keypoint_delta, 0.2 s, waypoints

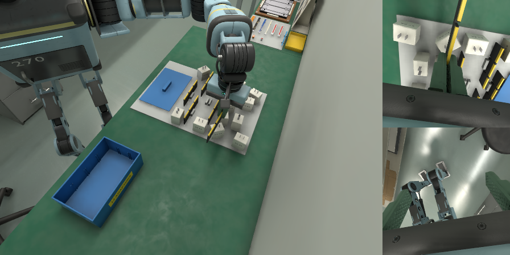R -676 425 375, 0 100 0, -98 0 -18, 110. L 126 541 452, 0 100 0, -88 0 47, 3. Base. Camera 682, 4 81 59, 100 -5 0

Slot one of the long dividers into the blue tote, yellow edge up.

R501500500499501501499500499 L490500496504500497496500501 B500500500
